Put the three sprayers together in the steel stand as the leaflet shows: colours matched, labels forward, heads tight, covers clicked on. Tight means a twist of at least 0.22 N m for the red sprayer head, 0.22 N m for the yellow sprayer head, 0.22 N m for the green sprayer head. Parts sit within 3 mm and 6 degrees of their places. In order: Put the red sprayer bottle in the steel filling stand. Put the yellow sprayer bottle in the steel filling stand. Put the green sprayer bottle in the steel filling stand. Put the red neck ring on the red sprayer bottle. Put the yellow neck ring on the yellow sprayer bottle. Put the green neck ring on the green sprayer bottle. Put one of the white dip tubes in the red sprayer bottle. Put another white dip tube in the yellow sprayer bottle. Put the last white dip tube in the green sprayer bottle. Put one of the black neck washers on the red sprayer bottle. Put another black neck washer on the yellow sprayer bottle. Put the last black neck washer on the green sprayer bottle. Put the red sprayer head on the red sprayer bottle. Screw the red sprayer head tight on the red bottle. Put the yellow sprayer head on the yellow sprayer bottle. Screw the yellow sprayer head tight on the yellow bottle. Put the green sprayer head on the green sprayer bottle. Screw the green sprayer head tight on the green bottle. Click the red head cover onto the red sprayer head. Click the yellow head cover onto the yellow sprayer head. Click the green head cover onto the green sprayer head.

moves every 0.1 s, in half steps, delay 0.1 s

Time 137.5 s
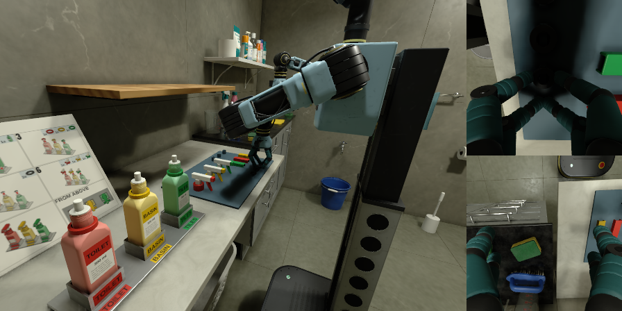C520 R561531539500600500456500410112t519434631i519566631m481566631r481434631e635493548 L534588473500600500408500540021t519518630i519481631m481493630r481505630e505528402

L467424445
L449428413
L435434394
L429440383
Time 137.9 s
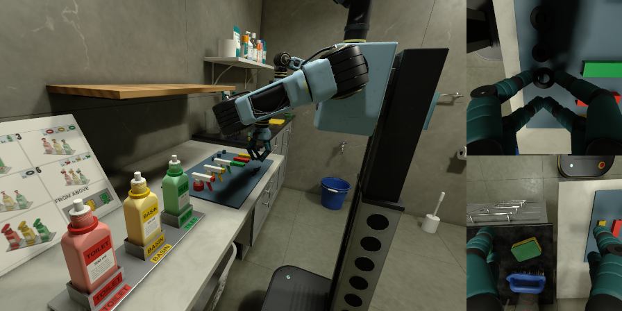C520 R561531539500600500456500410112t519434631i519566631m481566631r481434631e635493548 L530577467500600500408500540021t519518630i519481631m481493630r481505630e500524396

L428444382
L428444382
L428446382
L427444380
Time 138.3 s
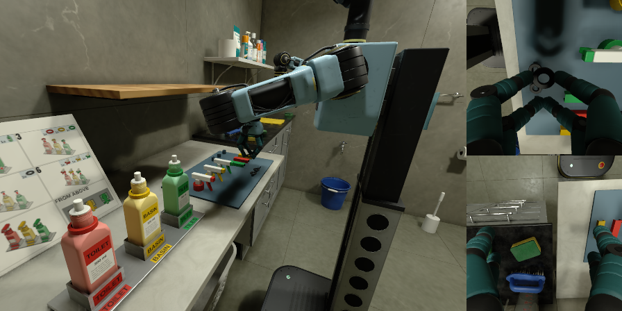C520 R561531539500600500456500410112t519434631i519566631m481566631r481434631e635493548 L519568448500600501408500540021t519518630i519481631m481493630r481505630e495518375

L426444378
L427444377
L429444379
L427444380
